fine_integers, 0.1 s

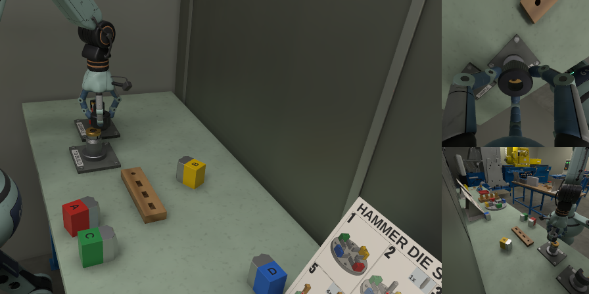R 297 183 158, 1 -2 -100, -92 -40 0, 52, tips 0 -35 146, 30 17 146, -28 16 146. Base. Camera 178 -982 728, 36 80 -49, 93 -35 11
29726,18318,15753,26190,-17176,218,5190,0,-3470,14608,3022,1673,14624,-2814,1646,14565,0,0,0

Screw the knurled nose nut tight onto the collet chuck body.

28103,20208,14553,26805,-16270,36,3696,0,-2238,14259,1565,645,14031,-1544,915,14100,2,-9,0
